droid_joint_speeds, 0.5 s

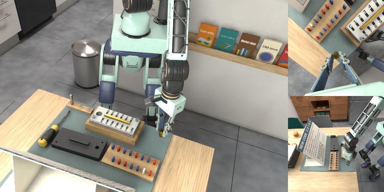R joints -25 41 -12 104 13 36 56, 505 127 96, 1 -1 -100, -77 -63 0, 23. Torso joints 361. Base. Camera 1155 -16 864, -73 6 -68, 0 100 9

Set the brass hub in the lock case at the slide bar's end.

[0.36, -0.31, -0.13, 0.41, 0.05, -0.08, -0.19, 0.88, 0.000, 0.000, 0.000, 0.000]
